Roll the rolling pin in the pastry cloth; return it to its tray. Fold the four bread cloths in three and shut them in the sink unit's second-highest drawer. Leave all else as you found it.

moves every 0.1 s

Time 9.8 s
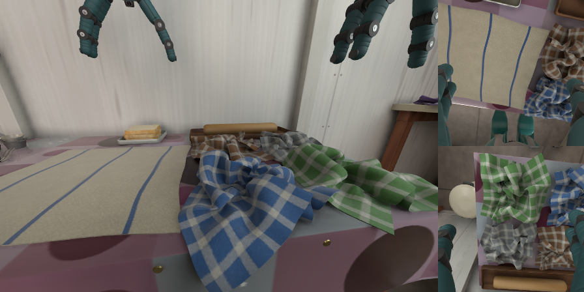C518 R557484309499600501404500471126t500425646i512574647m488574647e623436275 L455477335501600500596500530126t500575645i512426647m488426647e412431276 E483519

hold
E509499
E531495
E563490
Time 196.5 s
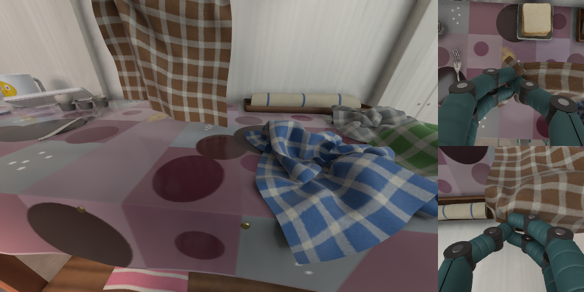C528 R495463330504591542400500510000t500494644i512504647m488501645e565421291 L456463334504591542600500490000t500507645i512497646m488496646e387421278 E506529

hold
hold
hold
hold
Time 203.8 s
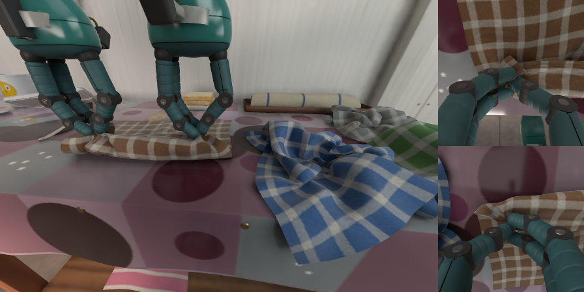C528 R491518302500600500400500509000t500494644i512504646m488501645e565451301 L452519304501600500600499490000t500507645i512497646m488496646e384437284 E506529

R501499515 L500499512
R501500515 L501500512
R501501515 L501501511
R501503514 L500502511
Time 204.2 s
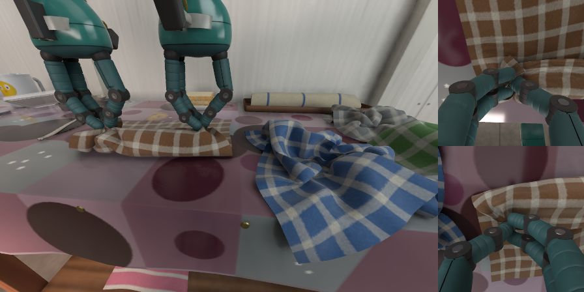C528 R492517309500600500400500510000t500494644i512504646m488501645e566452301 L452519309501600500600499490000t500507645i512497646m488496646e386436286 E506529

R501504513 L500504510
R501507512 L501507509
R501509512 L501509509
R501509511 L500509509
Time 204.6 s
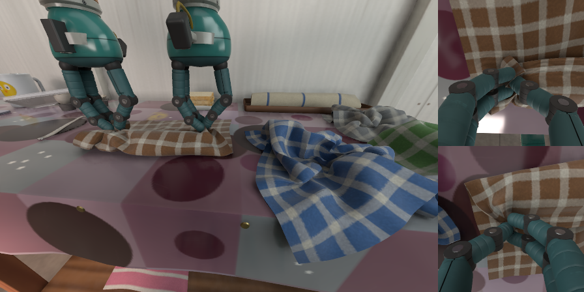C528 R492521314500600500400500510000t500494644i512504646m488501645e565454301 L452522314501600500600499490000t500507645i512497646m488496646e387437288 E506529

R501508510 L500508507
R501506507 L500506505
R500504505 L500504504
L500502502
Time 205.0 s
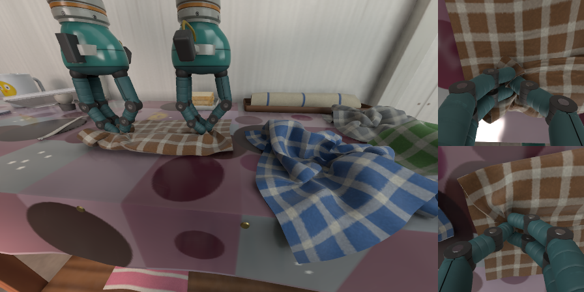C528 R492523317500600500400500510000t500494644i512504646m488501645e565456302 L453524316501600500600499490000t500507645i512497646m488496646e388438289 E506529

hold
hold
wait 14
R502501501 L498501501
R503502501t500523485i500481489m500485490 L497502502t500474483i500518489m500519489
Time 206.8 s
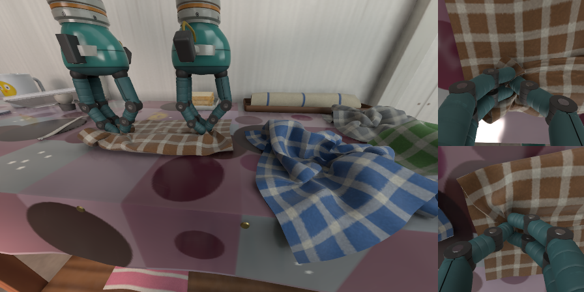C528 R492523317500600500400500510000t500494644i512504646m488501645e565456302 L452524316501600500600499490000t500507645i512497646m488496646e388439289 E506529

R504502501t500503496i500500497m500503498 L497502502t500495494i500499497m500500497
R504501501t500483501i500518500m500521501 L497501502t500515499i500481500m500482500
R504501501t500477502i500522501m500525502 L496501502t500521501i500476502m500477501
R504501501t500477503i500521501m500523502 L497500501t500522502i500477502m500478502
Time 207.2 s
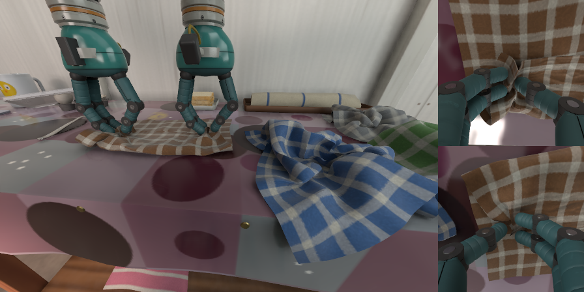C528 R494523318500600500400500510017t500482644i512517646m488516646e566457301 L451525317501600500600499490017t500518644i512484646m488484646e387439289 E506529

R503500501t500489501i500511500m500511501e504495499 L497500501t500511501i500489501m500489501
R503500500t500497500i500503500e504495499 L497500501
R503500499 L497500500
R502500500 L497500500t500499500
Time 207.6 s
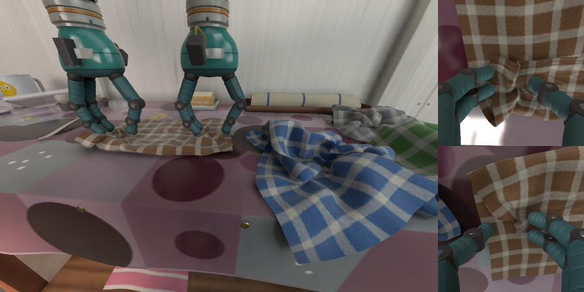C528 R495524318500600500400500510039t500471645i512527647m488527647e568456301 L450525317501600500600499490039t500529645i512473647m488473647e387439288 E506529

R502499500 L497500500
R503500500 L497500500
R503500500 L498500500
hold
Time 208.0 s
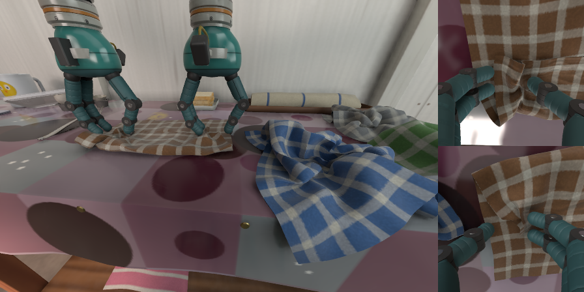C528 R496524318500600500400500510039t500472645i512527647m488527647e569456301 L448525317501600500600499490038t500528645i512473647m488473647e386439287 E506529

hold
hold
R500497500 L500497500
R500494500 L500494500
R500490500 L500490500
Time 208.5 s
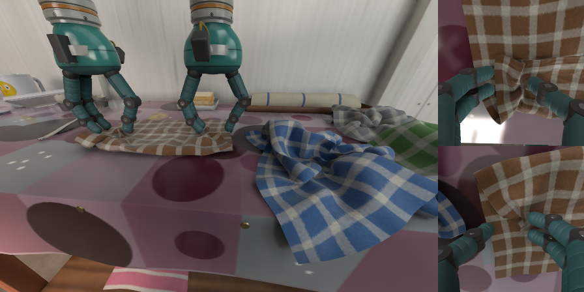C528 R496522318500600500400500510039t500472645i512527647m488527647e569455301 L448524317501600500600499490038t500528645i512473647m488473647e386439287 E506529

R500487501 L500487501
R501485505 L499485506
R502485511 L498485512500498501500
R502485517500499500500 L497485518500497501500e504492501
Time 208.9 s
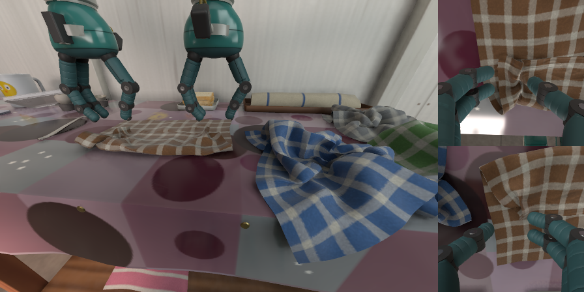C528 R497516320500600500400500510039t500472645i512527647m488527647e569452301 L448517320500600500600500491038t500528645i512473647m488473647e385437286 E506529

R503484521 L496484523500497500500
R503484523500499500500 L496484524500496500500
R503485523500499500500 L497485523500496501500
R502489518 L497488519500497501500
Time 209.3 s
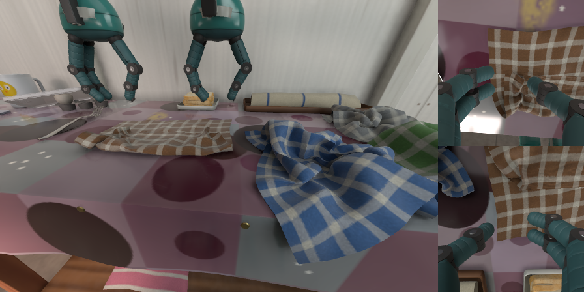C528 R498509329500600500400500508039t500472645i512527647m488527647e567450301 L446511330500600500600500497038t500528645i512473647m488473647e388435287 E506529

R502492512500499500500 L498492513500498500500
R501496506 L499496506
hold
hold
hold
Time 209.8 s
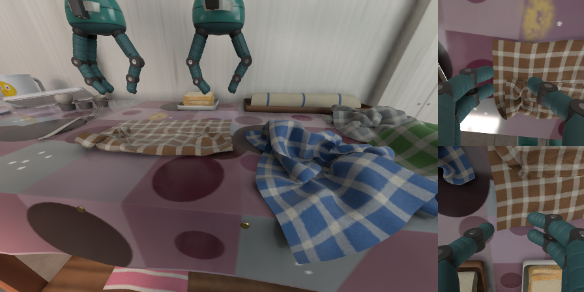C528 R498507333500600500400500507039t500472645i512527647m488527647e566449301 L446508333500600500600500499038t500528645i512473647m488473647e389434288 E506529

hold
R499501496t500508500i500491500m500491500 L501502497t500492500i500508500m500509500
R497503490t500503499i500497499m500497499 L502504493500501500500t500497499i500503499m500503499
R495506484500501500500t500514496i500489497m500489497 L504506488500502500500t500486496i500511497m500511497
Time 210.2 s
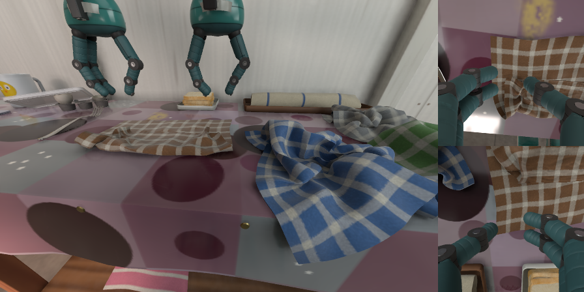C529 R498508330500600500400500507029t500476645i512522646m488522646e567449301 L446509331500600500600500497029t500523645i512477646m488478646e389435288 E506529

R494508479t500504500i500495500m500495500e501499500 L506507484500503500500t500496500i500505500m500505500
R493508476500501500500i500497501m500497501 L507508483500503500500i500503501m500503501
R493508476t500500502i500498501m500498501 L508508483500503500500t500500502i500502501m500502501
R493508476500501500500t500506499i500495499m500495499 L508508482500503500500t500496499i500503499m500504499e499498499
